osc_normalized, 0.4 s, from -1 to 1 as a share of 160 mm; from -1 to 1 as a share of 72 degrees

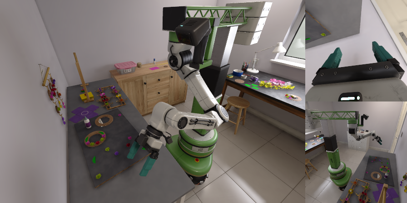R 806 243 236, 70 10 -71, 5 98 18, 94. Base. Camera 945 530 727, -51 -66 -55, -78 62 -2

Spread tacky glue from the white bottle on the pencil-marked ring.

[0.127, -0.200, -0.110, 0.125, 0.007, -0.140, -1.00, 0.000, 0.000, 0.000]
